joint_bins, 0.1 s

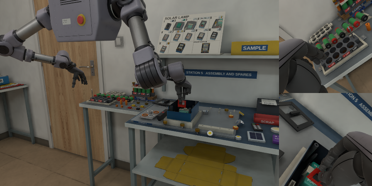R joints -34 26 124 9 -47 19, 332 -353 128, 9 0 -100, 100 1 9, 0, tips 15 43 124, 21 54 125, 5 54 126, -12 43 56, -28 40 51. L joints -53 52 136 1 -46 51, 275 360 178, 0 0 -100, -100 0 0, 96, tips 15 12 123, 26 -105 124, 5 -106 125, -16 -106 122, -40 -102 103. Torso joints 569. Base. Camera -786 -709 451, 85 47 -23, 48 -88 -3

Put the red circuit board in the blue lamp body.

122 126 122 125 139 128 0 128 128 128 128 128 128 128 128 128 128 128 128 128 128 128 128 129 128 127 129 130 255 128 128 128 128 128 128 128 128 128 128 128 128 128 128 128 128 128 128 128
